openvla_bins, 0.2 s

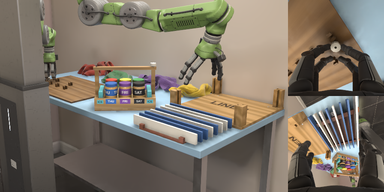R 210 -71 1381, -16 82 55, -89 13 -44, 126, tips 18 -74 147, 18 74 147, -18 74 147, -18 -74 147. L -550 -111 2213, 0 96 27, -8 -27 96, 22, tips 19 18 147, 18 -20 147, -18 -15 145, -18 14 145. Base. Camera 532, 0 -96 -27

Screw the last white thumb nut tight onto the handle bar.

128 128 128 128 128 128 255 128 128 128 128 128 128 128 128 128 128 128 128 136 116 119 128 122 127 14 128 128 128 128 127 128 128 127 129 128 129 129 128 128 128
